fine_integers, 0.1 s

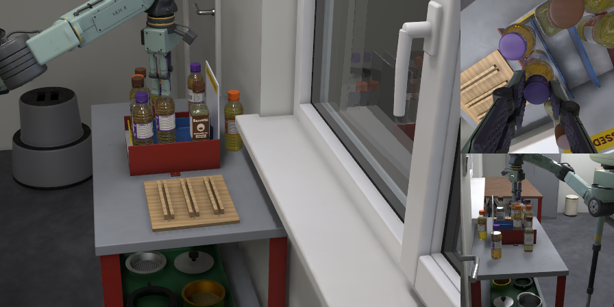R 603 -281 217, 0 0 -100, 71 71 0, 28. Base. Camera 61 -1822 816, 38 82 -43, 91 -42 0
60317,-28110,21683,12016,29008,22,2753,0,0,0

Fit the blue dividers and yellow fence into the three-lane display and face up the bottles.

60119,-28081,20383,12009,29011,51,1883,-15,5,0
